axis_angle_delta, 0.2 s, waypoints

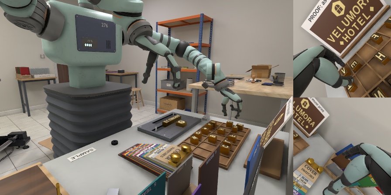R 468 -85 250, 0 0 -100, 100 0 0, 81, tips 13 -10 103, 18 89 104, 3 90 105. L 548 321 74, -1 -1 -100, -100 5 1, 18, tips 13 -18 105, 12 -61 105, 5 -36 62. Base. Camera 713 -421 303, -64 74 -22, 76 65 0

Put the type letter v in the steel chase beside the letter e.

right position: 0.0 0.0 0.0
left position: 2.8 1.9 0.0; rotation: 0.64 -0.76 0.09 0.3; gripper: 1.8; thumb: 0.0 0.0 0.0; index: 0.0 0.1 0.0; middle: 0.0 0.0 0.0
